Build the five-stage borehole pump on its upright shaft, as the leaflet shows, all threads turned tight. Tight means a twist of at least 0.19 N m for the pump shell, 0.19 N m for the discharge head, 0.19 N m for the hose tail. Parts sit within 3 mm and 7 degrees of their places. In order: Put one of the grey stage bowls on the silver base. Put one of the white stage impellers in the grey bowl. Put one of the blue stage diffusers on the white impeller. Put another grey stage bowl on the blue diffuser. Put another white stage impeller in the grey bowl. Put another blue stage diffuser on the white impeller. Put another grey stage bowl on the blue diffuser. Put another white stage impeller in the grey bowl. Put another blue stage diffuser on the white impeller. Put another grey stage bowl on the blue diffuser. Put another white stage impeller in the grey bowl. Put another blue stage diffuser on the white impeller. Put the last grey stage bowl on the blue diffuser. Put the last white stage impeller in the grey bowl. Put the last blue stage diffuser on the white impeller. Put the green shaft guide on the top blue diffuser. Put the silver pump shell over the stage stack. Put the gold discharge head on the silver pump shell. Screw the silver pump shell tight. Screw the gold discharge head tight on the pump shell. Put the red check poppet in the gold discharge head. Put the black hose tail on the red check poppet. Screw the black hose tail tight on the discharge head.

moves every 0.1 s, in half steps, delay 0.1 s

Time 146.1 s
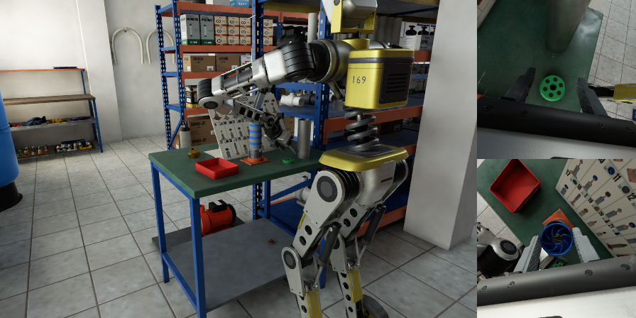C517 R518548585466594496490500599052e604508610 L557593580554571546565500424068e479524511

hold
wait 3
R502498499
hold
hold
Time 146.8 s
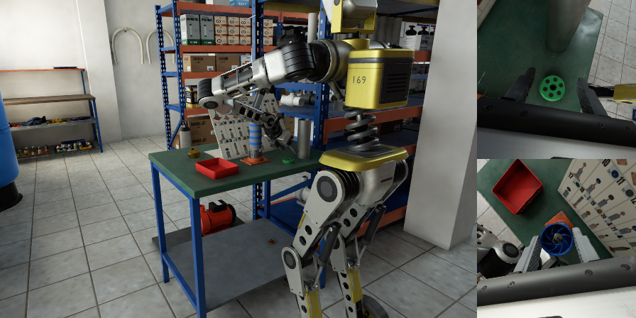C517 R518548584465594496490500599052e604508610 L557593580554571546565500424068e479524511

hold
R500514500 L499514498
R500530500 L499526498
R500538500 L499536498
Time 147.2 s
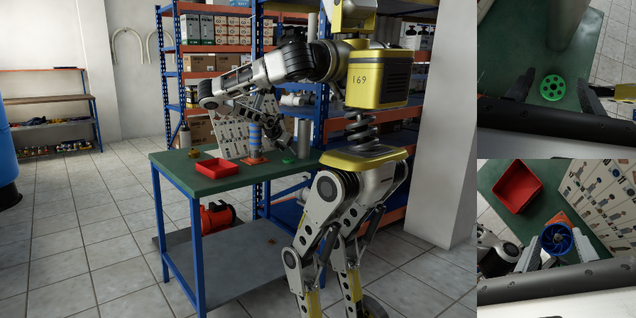C517 R518551584466594496490500599052e605510610 L557596580554571546566500424068e479525511

R501536502 L502538499
R501528502 L501534497
R500520500 L499524498
L500512500
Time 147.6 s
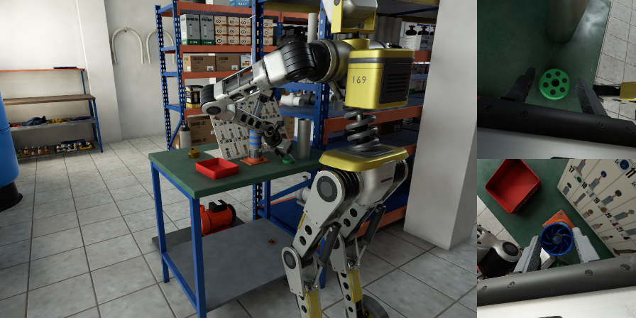C517 R518557585465594496490500599052e605513609 L557603579554571546565500424068e481529511

R500504500 L500506500
hold
hold
L500500500500502500481
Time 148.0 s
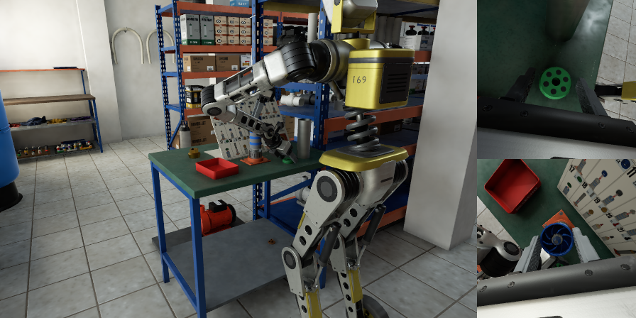C517 R518557585465594496490500599052e605513609 L557604579554571546565500424068e481530511

hold
hold
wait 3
L498496501
L498476501
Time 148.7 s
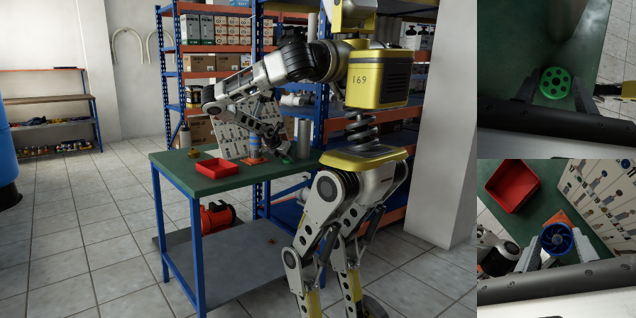C517 R518557585465594496490500599052e605513609 L557604579554571546565500424052e481529512

L500456500
L500448500e486470497
L500452500e487470499
L500470500e493482500
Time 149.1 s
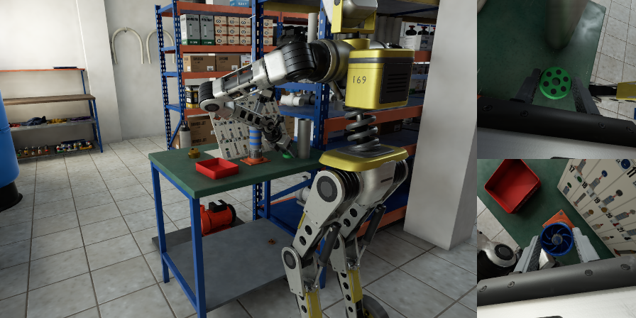C517 R518557585465594496490500599052e605513609 L557595579554571546565500424052e479524511

Le497494499
hold
hold
R500504500501500497516
hold
